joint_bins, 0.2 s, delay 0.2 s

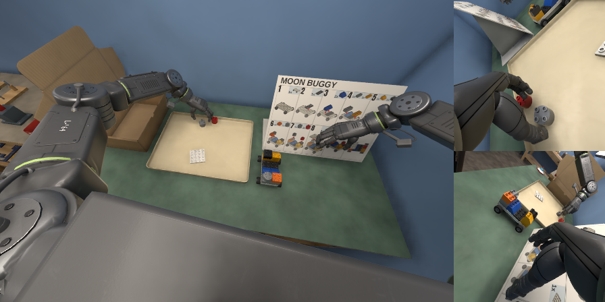R joints 91 61 -106 86 130 -67 -85, 489 -282 129, 0 0 -100, -11 99 0, 80, tips 13 -7 104, 18 85 106, 3 85 106, -11 86 102, -23 83 88. L joints 77 43 -100 60 131 -59 -83, 579 245 50, 0 0 -100, -12 99 0, 58, tips 12 -4 104, 20 -75 105, 6 -74 105, -8 -34 55, -18 -33 50. Torso joints 728. Camera 121 15 582, 50 12 -86, 23 -97 0

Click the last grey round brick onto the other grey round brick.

128 128 128 128 128 128 128 253 128 128 128 128 128 128 128 128 128 128 128 128 128 128 128 128 128 128 128 128 128 128 185 128 128 128 128 128 128 128 128 128 128 128 128 128 128 128 128
